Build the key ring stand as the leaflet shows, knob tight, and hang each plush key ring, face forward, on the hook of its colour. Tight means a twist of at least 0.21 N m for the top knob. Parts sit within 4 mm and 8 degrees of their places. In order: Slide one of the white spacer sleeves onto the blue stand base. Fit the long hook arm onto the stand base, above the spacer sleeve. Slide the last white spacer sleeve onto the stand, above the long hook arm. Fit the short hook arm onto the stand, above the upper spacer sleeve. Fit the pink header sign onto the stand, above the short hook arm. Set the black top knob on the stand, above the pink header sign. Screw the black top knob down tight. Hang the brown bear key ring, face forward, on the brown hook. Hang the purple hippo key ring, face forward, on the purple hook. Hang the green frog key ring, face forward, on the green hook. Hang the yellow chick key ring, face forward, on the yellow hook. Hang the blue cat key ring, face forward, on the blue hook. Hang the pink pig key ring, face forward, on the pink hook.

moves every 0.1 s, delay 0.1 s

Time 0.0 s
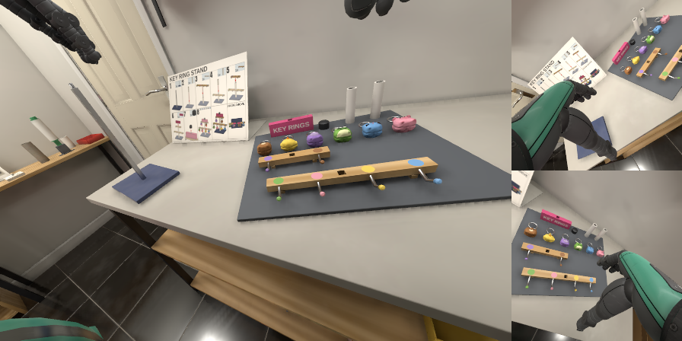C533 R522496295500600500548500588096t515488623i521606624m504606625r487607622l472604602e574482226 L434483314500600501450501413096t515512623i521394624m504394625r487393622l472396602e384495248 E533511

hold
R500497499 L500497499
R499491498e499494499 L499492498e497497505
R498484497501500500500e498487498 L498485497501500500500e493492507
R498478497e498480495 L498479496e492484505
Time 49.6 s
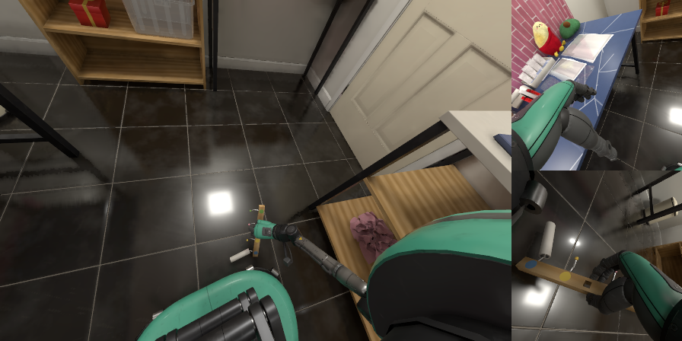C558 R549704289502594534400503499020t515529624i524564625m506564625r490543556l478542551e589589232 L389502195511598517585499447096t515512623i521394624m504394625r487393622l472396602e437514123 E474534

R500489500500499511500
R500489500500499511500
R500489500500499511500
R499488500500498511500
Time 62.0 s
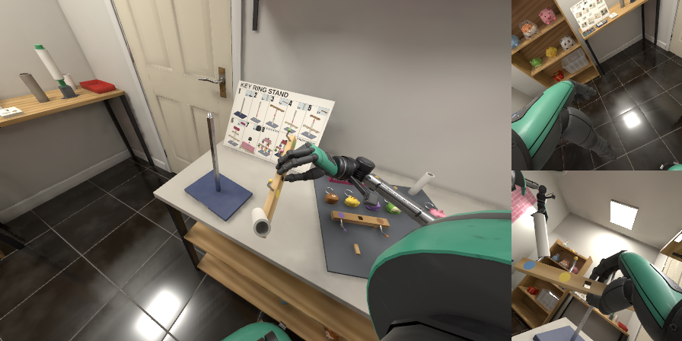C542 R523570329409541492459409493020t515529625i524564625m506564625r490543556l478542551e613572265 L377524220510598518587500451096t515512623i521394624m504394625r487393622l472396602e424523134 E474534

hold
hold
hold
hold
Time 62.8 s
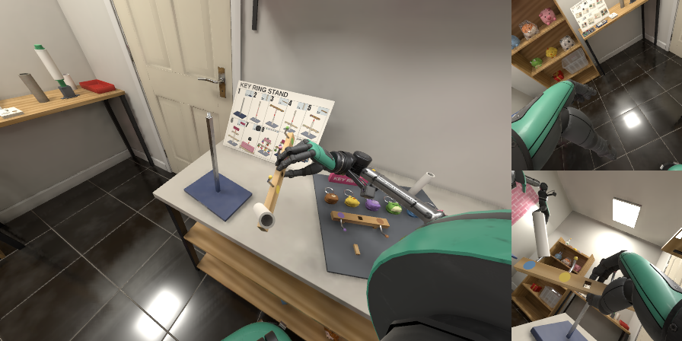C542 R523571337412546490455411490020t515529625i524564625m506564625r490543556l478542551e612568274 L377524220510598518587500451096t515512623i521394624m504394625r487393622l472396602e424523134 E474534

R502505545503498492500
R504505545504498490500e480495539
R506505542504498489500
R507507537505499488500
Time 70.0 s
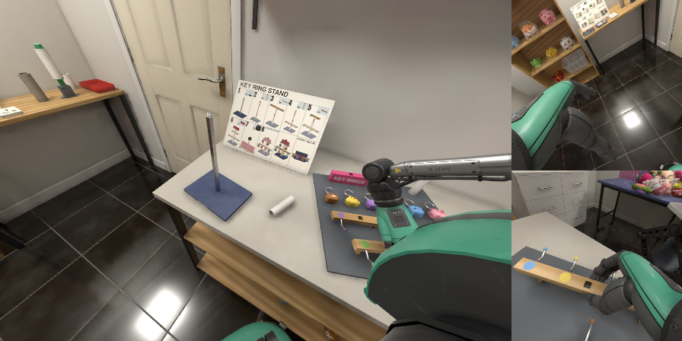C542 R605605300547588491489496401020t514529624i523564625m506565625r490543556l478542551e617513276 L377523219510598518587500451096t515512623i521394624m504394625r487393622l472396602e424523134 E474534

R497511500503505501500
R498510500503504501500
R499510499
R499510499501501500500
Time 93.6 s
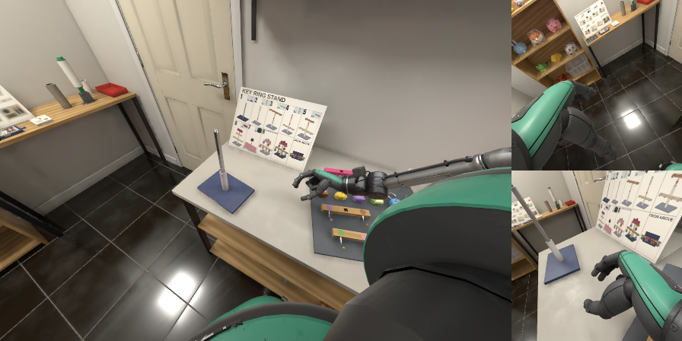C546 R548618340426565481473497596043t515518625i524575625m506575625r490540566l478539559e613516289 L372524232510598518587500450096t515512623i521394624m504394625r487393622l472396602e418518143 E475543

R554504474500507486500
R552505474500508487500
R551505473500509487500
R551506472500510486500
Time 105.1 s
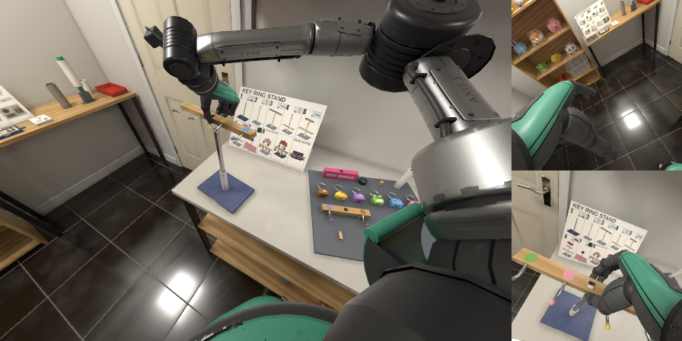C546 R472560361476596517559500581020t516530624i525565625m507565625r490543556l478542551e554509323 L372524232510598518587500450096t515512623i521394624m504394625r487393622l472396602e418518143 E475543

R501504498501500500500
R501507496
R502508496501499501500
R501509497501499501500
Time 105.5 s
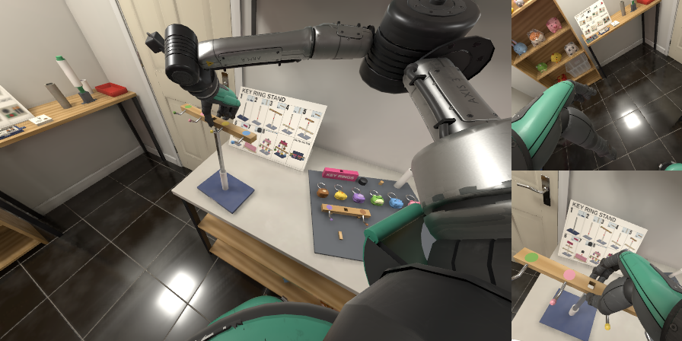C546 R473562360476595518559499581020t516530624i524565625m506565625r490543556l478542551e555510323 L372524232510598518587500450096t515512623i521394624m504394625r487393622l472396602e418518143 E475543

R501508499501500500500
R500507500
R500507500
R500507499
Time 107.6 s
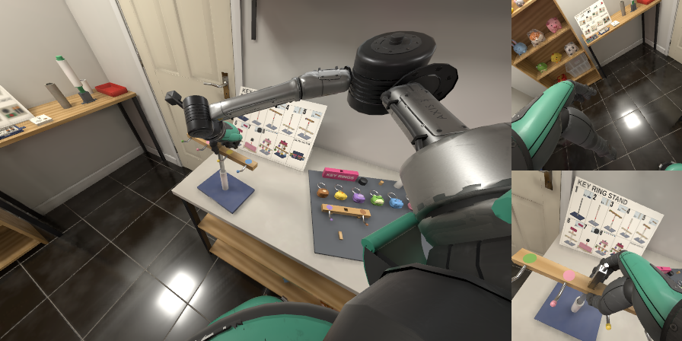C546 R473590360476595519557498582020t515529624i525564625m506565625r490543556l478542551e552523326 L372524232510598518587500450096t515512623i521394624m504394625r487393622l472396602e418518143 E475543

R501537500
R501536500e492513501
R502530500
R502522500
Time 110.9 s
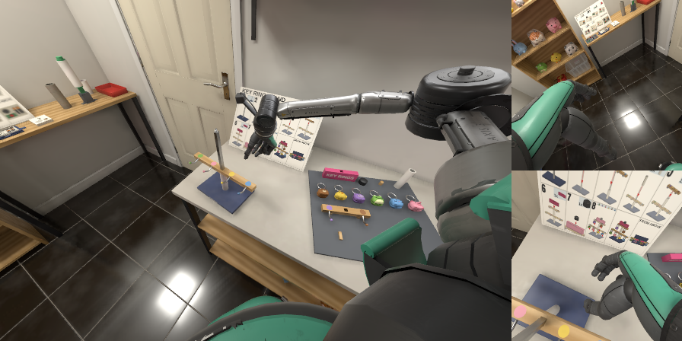C546 R504600373447584487550543575043t515518624i523576625m506575625r490540566l478539559e592531314 L372524232510598518586500450096t515512623i521394624m504394625r487393622l472396602e418518142 E475543

R563500500492507524500
R563500498495510524500
R563502495498512522500
R564503492501514520500
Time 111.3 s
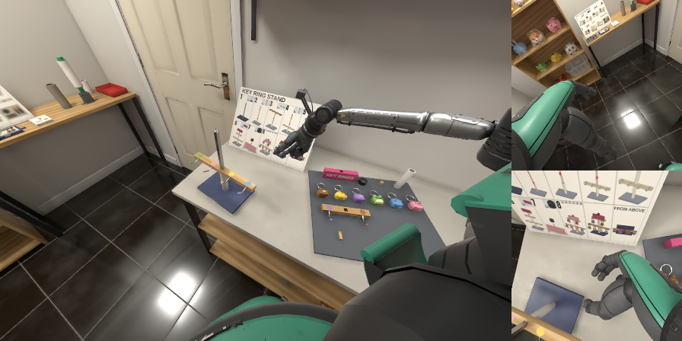C546 R530599373420558488539567564043t515518624i523576625m506575625r490540566l478539559e612535294 L372524232510598518587500450096t515512623i521394624m504394625r487393622l472396602e418518143 E475543

R563505489505517517500e527504445
R562506488507519514500e522506444 Le500501500
R560506487509520511500e515506445
R559507486511521508500e512505447
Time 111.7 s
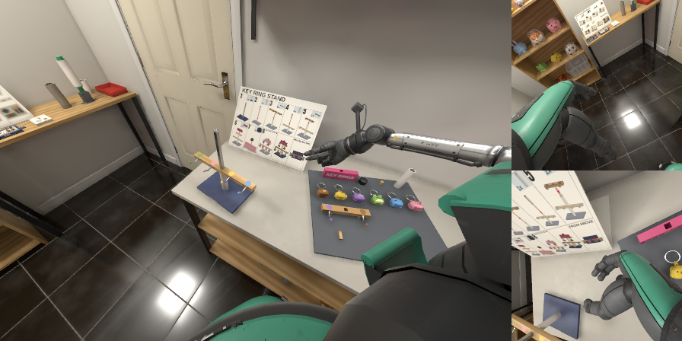C546 R557600370408537514538571560043t515518624i523576625m506575625r490540566l478539559e622537270 L372524232510598518586500450096t515512623i521394624m504394625r487393622l472396602e418518143 E475543

R559509484512522504500e507505449
R558509483513523501500
R556509483513523498500
R554510483513523496500
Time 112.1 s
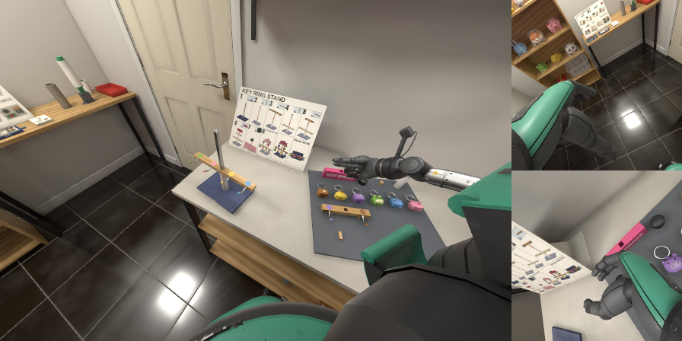C546 R583604365418527550554562557043t515518624i523576625m506575625r490540566l478539559e624536251 L372524232510598518587500450096t515512623i521394624m504394625r487393622l472396602e418518143 E475543

R552509484513523494500e500467505
R551510485513523492500
R553511486511524490500
R553512488509524488500
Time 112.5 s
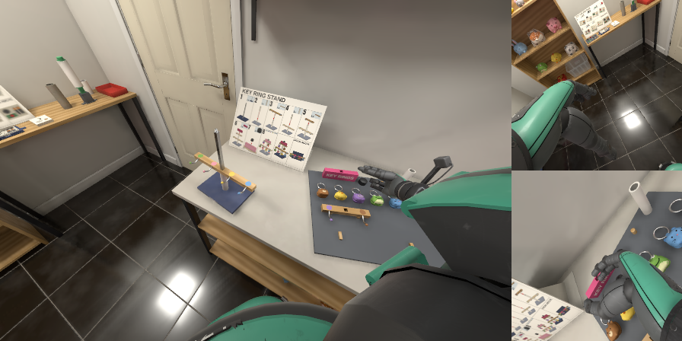C546 R607608359442521579577545545043t515518624i523576625m506575625r490540566l478539559e624528253 L372524232510598518587500450096t515512623i521394624m504394625r487393622l472396602e418518143 E475543

R554512490507524487500
R555512492505524486500e499505526
R555512496502524484500e496502541
R554512498500523484500e493505548
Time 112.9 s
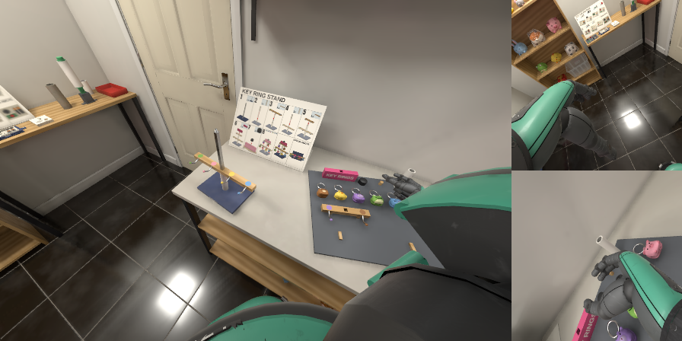C545 R633613355477521595595524517043t515518624i523576625m506575625r490540566l478539559e623529264 L372524232510598518587500450096t515512623i521394624m504394625r487393622l472396602e418518143 E475543

R547512500499520485500e492510541
R540510502498517487500e492513531
R529507502498513491500e493512523
R519506502498509494500e494509516
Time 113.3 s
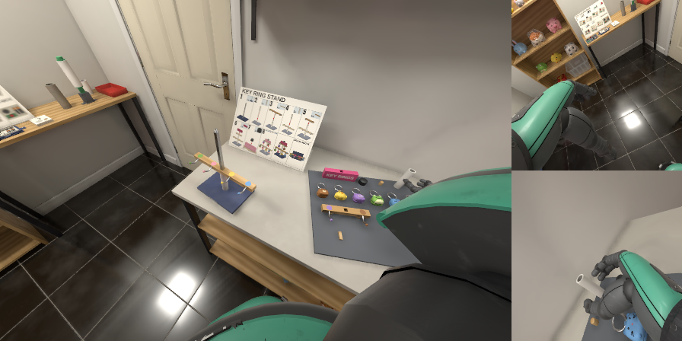C546 R652617354506523597600505493043t515518624i523576625m506575625r490540566l478539559e621532275 L372524232510598518587500450096t515512623i521394624m504394625r487393622l472396602e418518142 E475543

R508503502e497505509
hold
R500500501500501500500
hold
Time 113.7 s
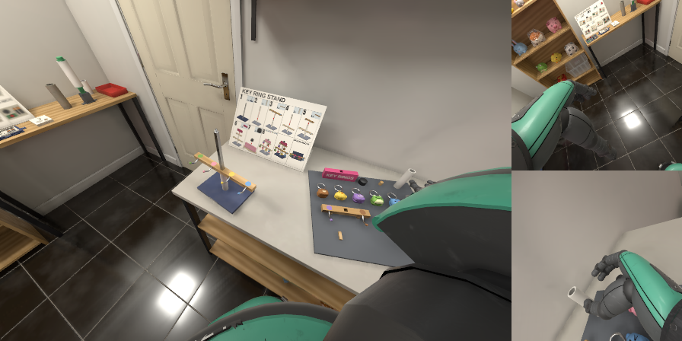C546 R657619355515524596599500485043t515518624i523576625m506575625r490540566l478539559e619534280 L372524232510598518587500450096t515512623i521394624m504394625r487393622l472396602e418518143 E475543

hold
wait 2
R500500501
hold
hold
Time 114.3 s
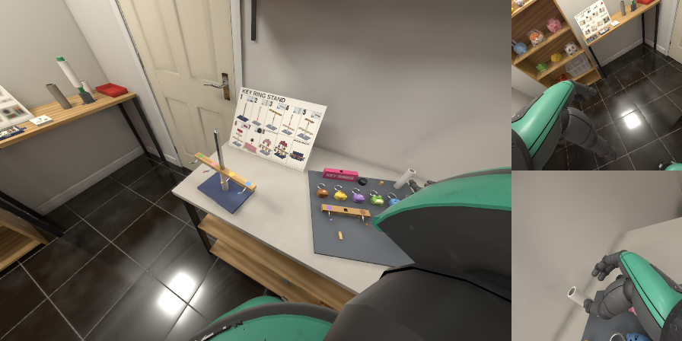C545 R657619355515524596599499484043t515518624i523576625m506575625r490540566l478539559e619534280 L372524232510598518587500450096t515512623i521394624m504394625r487393622l472396602e418518143 E475543

hold
R499503509
R498506519501499501500
R498507524
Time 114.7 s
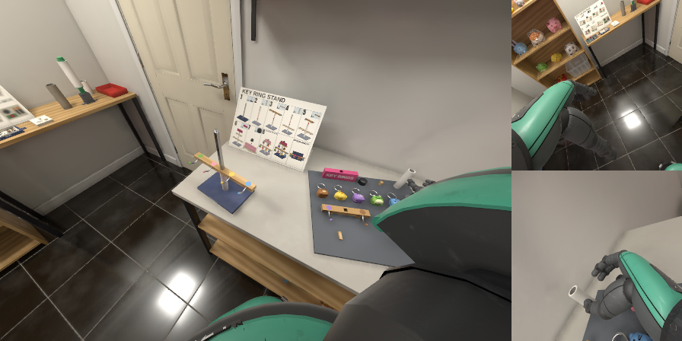C545 R657620359515524596599500485043t515518624i523576625m506575625r490540566l478539559e618536283 L372524232510598518587500450096t515512623i521394624m504394625r487393622l472396602e418518143 E475543

R500507524
R502505520
R502503515
R502501508
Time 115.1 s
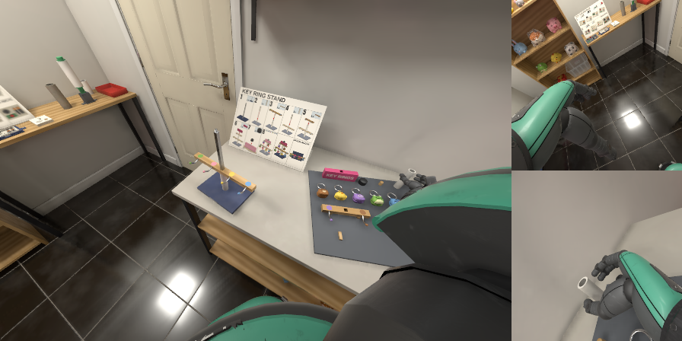C546 R657622368514524596599500485043t515518624i523576625m506575625r490540566l478539559e615540288 L372524232510598518587500450096t515512623i521394624m504394625r487393622l472396602e418518143 E475543

hold
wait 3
Rt500503500i500498500m500497500
Rt500505500i500496500m500495500
Rm500495500
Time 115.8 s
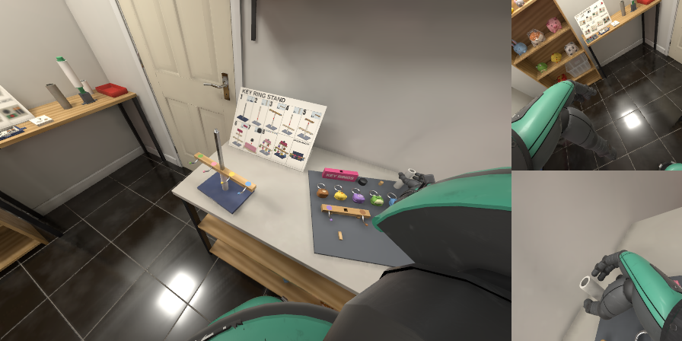C545 R658623368514524596599501485042t515518624i523575625m506575625r490540566l478539559e615541288 L372524232510598518587500450096t515512623i521394624m504394625r487393622l472396602e418518143 E475543

Rt499504500i500496500m500495500
Rt499504500i500496500m500495500
Rt500504500m500495500
Rt500504500i500496500m500495500
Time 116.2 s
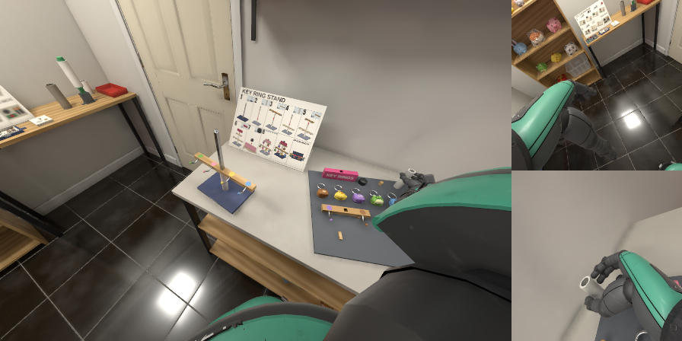C545 R658623368514524596599501485029t515524624i523570625m506568625r490540566l478539559e615541288 L372524232510598518587500450096t515512623i521394624m504394625r487393622l472396602e418518143 E475543

Rt500504500i500496500m500495500
Rt500504500m500495500
Rt500499500i500496500m500499500
Rt500499500
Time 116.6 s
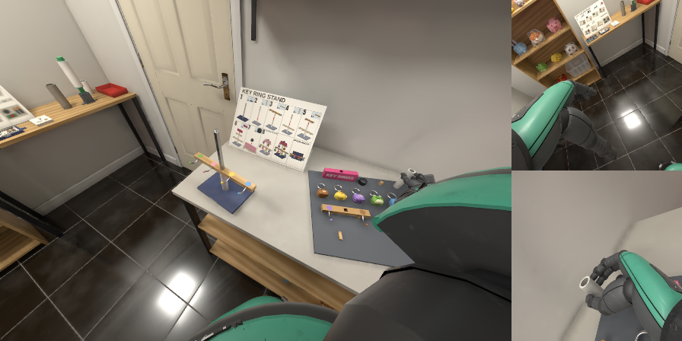C545 R658623368514524596599501485022t515527625i523565625m506563626r490540566l478539559e615541288 L372524232510598518587500450096t515512623i521394624m504394625r487393622l472396602e418518143 E475543

Ri500496500m500501499
Ri500496501
Rt500504499i500500499m500498499
Rt501511498i500498499m500495499r500500499l501500499
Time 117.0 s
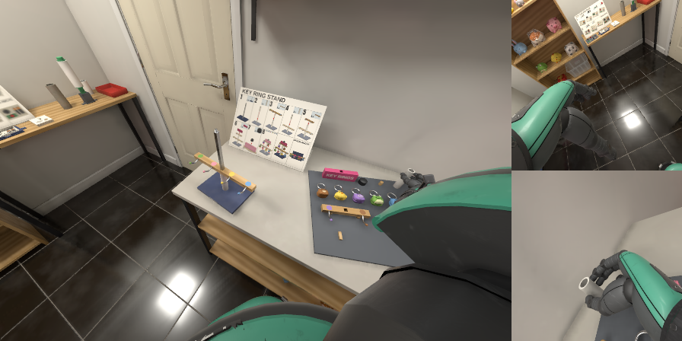C545 R658623368514524596599501485023t515525625i524563626m506564625r490540566l478539559e615541288 L372524232510598518587500450096t515512623i521394624m504394625r487393622l472396602e418518143 E475543

Rt501517496i499495498m500492498r500500497l501500497
R500498500t501517496i499493498
R499488500i499491498m499492497r500500497
R497477500m499491497r500500497l501501498
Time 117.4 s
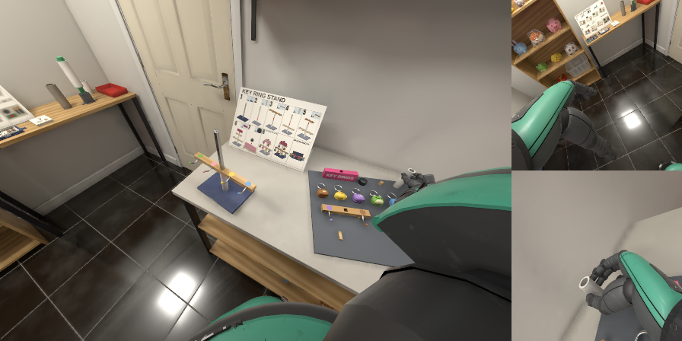C546 R657622368514524596599501485019t515529624i524563625m507563625r490540563l479539557e616539287 L372524232510598518587500450096t515512623i521394624m504394625r487393622l472396602e418518143 E475543

R488472501500496502500i499491497l501501498
R477471504501492504500r500500497l500501498
R462473507501487506500
R451477509501483508500r500501497l500500498e508485473
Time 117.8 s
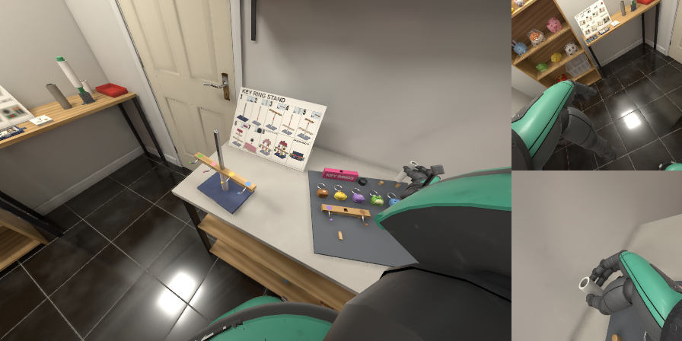C545 R650610370506524597600505493019t515528625i524562625m506562625r490540560l479540554e620531276 L372524232510598518587500450096t515512623i521394624m504394625r487393622l472396602e418518143 E475543

R447478510502482509500t502516495i498493498
R446478511502482509500l500501498
R445478511501481509500r499501498
R445478510501481509500
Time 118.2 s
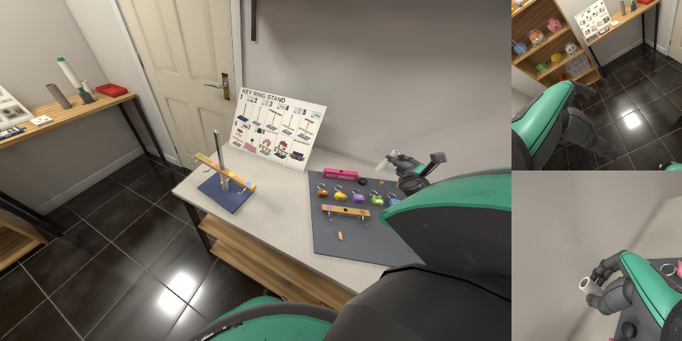C545 R626600374478521595597517518019t515528624i523563625m506561625r490541558l479541552e622526268 L372524232510598518587500450096t515512623i521394624m504394625r487393622l472396602e418518143 E475543

R446477510501481509500
R447476510501481509500r500502499l500501499e501497489
R448474509501481508500e501499490
R447472508500481507500e500499494
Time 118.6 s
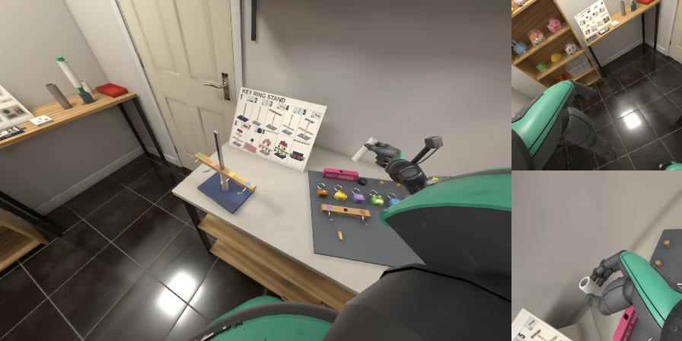C546 R602589377451516586585529544019t515528624i523563625m506561625r490542556l478542551e623523263 L372524232510598518587500450096t515512623i521394624m504394625r487393622l472396602e418518143 E475543

R449470508500481506500e501498494
R449469507500481505500
R450467507500481504500
R451467506500480504500
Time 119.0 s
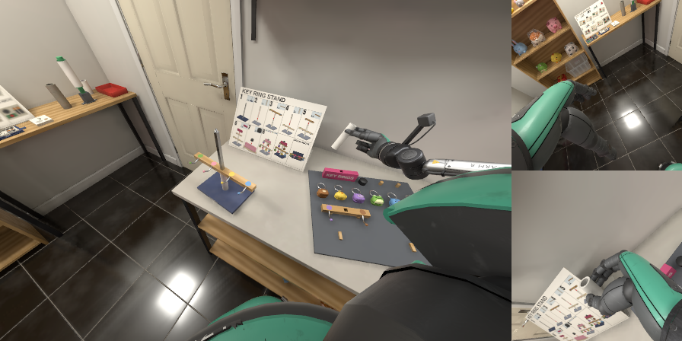C545 R579576380428511569567535565019t515528624i523563625m506561625r490543556l478542551e623523263 L372524232510598518587500450096t515512623i521394624m504394625r487393622l472396602e418518143 E475543

R452465506500480504500
R453463506500481503500
R453462505500481502500
R453461503500481501500
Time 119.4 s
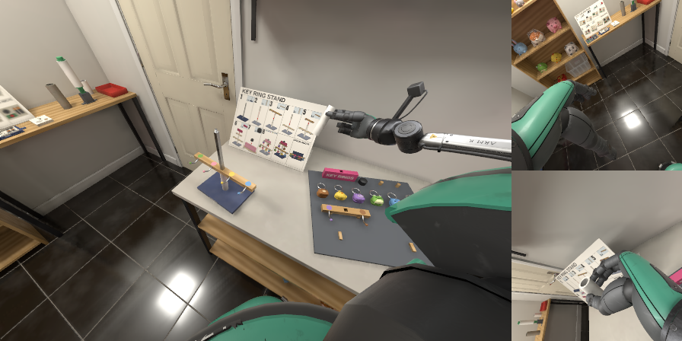C546 R557560381411507545544538581019t515528624i523563625m506561625r490543556l478542551e622523267 L372524232510598518587500450096t515512623i521394624m504394625r487393622l472396602e418518143 E475543

R451463502501481500500
R449467500502482499500
R446471498503483499500
R444476495504484498500
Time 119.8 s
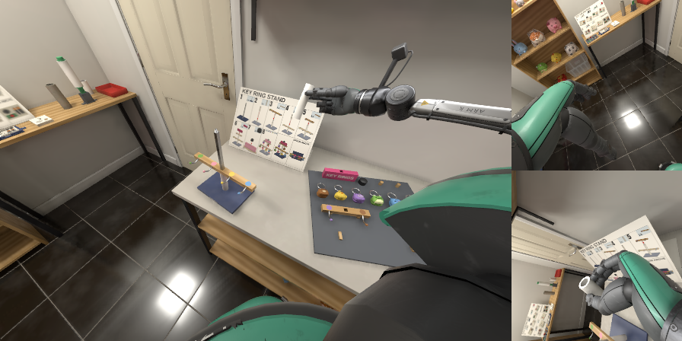C546 R535545380402507519520536591019t515528624i523563625m506561625r490543556l478542551e620524277 L372524232510598518587500450096t515512623i521394624m504394625r487393622l472396602e418518143 E475543

R442482492506485497500
R441487490508486496500
R441493488509487496500
R441498486510489496500
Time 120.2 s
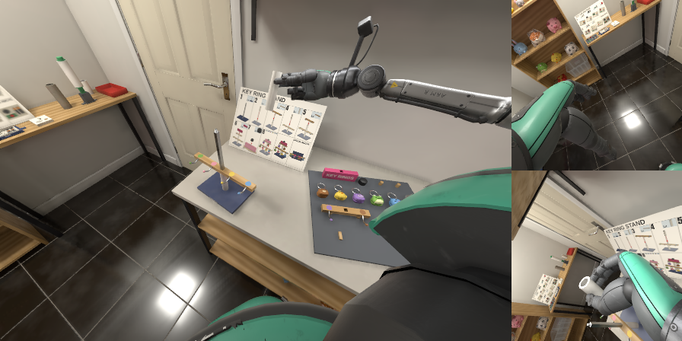C546 R510538375401511498501527596019t515528624i523563625m506561625r490543556l478542551e614533291 L372524232510598518587500450096t515512623i521394624m504394625r487393622l472396602e418518143 E475543

R442503484512491495500
R444507483513493495500
R450509483512494496500
R458509484511495496500
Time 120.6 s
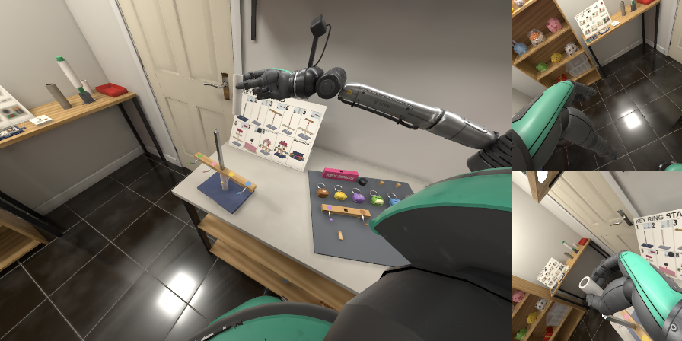C546 R485541368403519487489510599019t515528624i523563625m506561625r490543556l478542551e603545304 L372524232510598518587500450096t515512623i521394624m504394625r487393622l472396602e418518143 E475543

R470508489508497497500
R480506493505499498500t501515496m500491496
R491503496
R498500498501500500500
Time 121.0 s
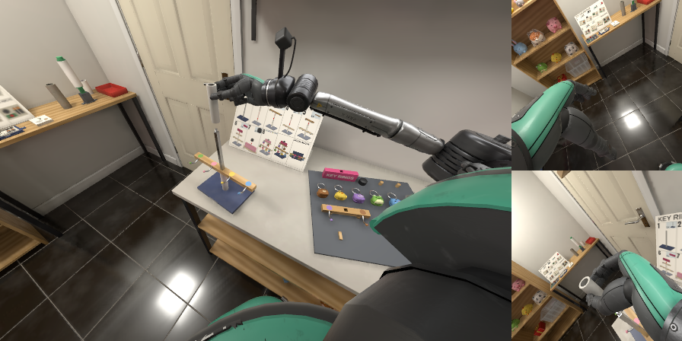C546 R473544363404524486485501599019t515528624i523563625m507561625r490543556l478542551e597551308 L372524232510598518587500450096t515512623i521394624m504394625r487393622l472396602e418518143 E475543

hold
hold
hold
hold
R500505499500500499500
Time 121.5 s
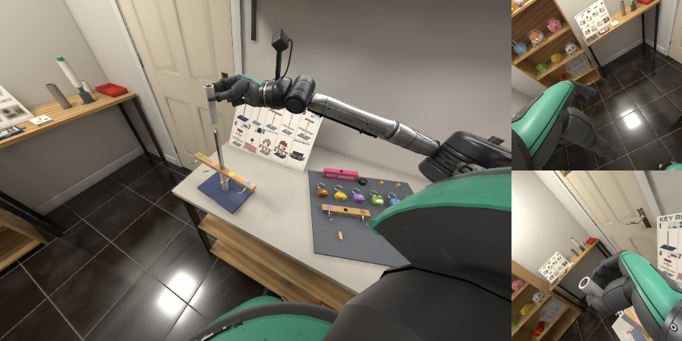C546 R473544363404524486486500599019t515528624i523562625m507561625r490543556l478542551e597551308 L372524232510598518587500450096t515512623i521394624m504394625r487393622l472396602e418518143 E475543

R501509498501499498500
R501510498
R501509499
R501509500
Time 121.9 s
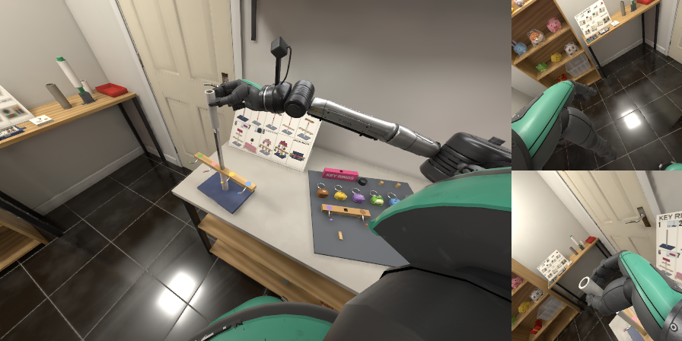C546 R474548362405526485485499599019t515528624i523562625m507561625r490543556l478542551e598551307 L372524232510598518587500450096t515512623i521394624m504394625r487393622l472396602e418518143 E475543

R500508500
hold
R500501500
hold
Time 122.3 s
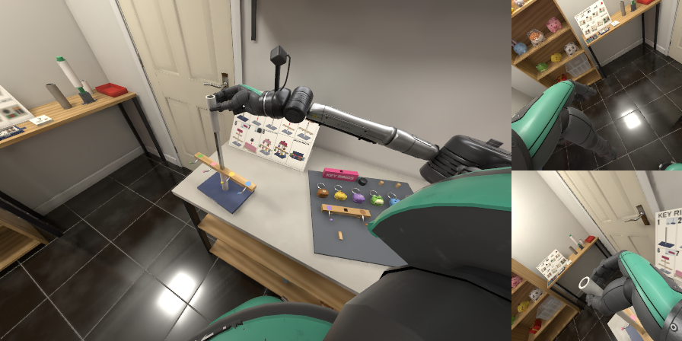C546 R474550362405526485485500599019t515528624i523562625m507561625r490543556l478542551e598552307 L372524232510598518587500450096t515512623i521394624m504394625r487393622l472396602e418518143 E475543

hold
R500503500
R500507500
R500509500
R500507500
R500504500
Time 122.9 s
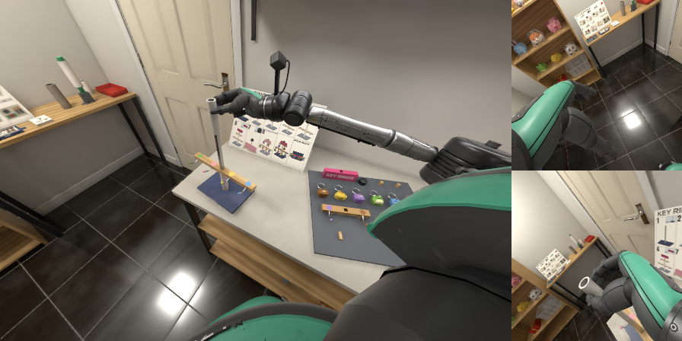C546 R474553362405526485485500599019t515528624i523562625m507561625r490543556l478542551e598553306 L372524232510598518587500450096t515512623i521394624m504394625r487393622l472396602e418518143 E475543

hold
hold
hold
hold
R500506500500499500500
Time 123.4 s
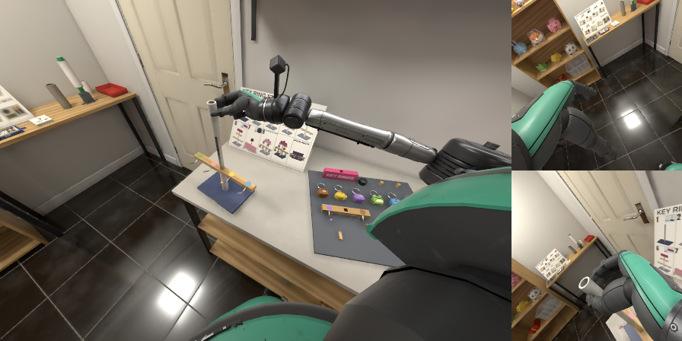C546 R474554362405526485485500599019t515528624i523562625m507561625r490543556l478542551e598553306 L372524232510598518587500450096t515512623i521394624m504394625r487393622l472396602e418518143 E475543

R500514500
R500523501
R500528500
R500532500
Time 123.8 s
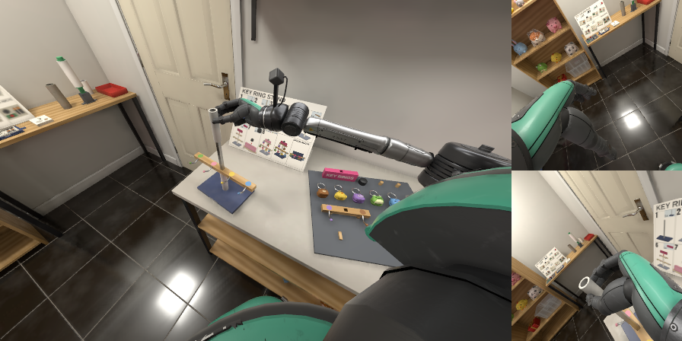C546 R474563362405526484484500599019t515528624i523562625m507561625r490543556l478542551e598556305 L372524232510598518587500450096t515512623i521394624m504394625r487393622l472396602e418518143 E475543

R500534500
R500535500
R500535500
R500534500
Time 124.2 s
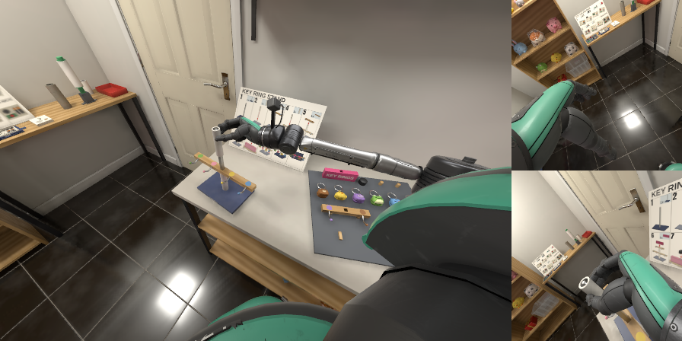C546 R474576363405526484484500599019t515528624i523562625m507561625r490543556l478542551e597561304 L372524232510598518587500450096t515512623i521394624m504394625r487393622l472396602e418518143 E475543

R500532500
R500526500
R500519500t500515496i500493498m499491495
R500513500
